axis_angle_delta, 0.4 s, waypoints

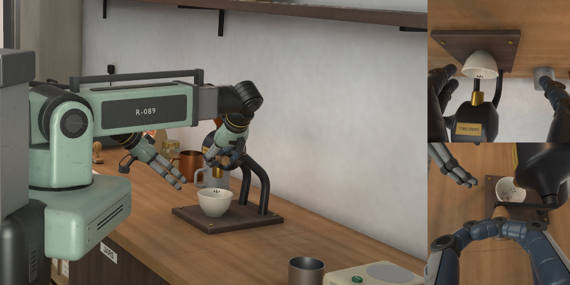R 519 -405 203, 55 32 -77, 69 -69 21, 0, tips 0 -15 141, 12 -19 108, -12 10 147. L 613 -245 124, 47 -56 -68, 77 64 0, 114, tips 0 66 146, 12 -65 147, -12 -66 147. Camera -1200 -750 625, 96 20 -21, 22 -97 5

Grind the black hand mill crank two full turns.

right position: 2.1 -2.1 -7.8; rotation: 0.39 0.92 -0.03 0.3; thumb: 0.0 0.3 -0.3; index: 0.0 -0.7 -0.5; middle: 0.0 -0.6 -0.2
left position: 0.0 0.0 0.0; gripper: 11.4; thumb: 0.0 -0.1 0.0; index: 0.0 0.0 0.0; middle: 0.0 0.0 0.0
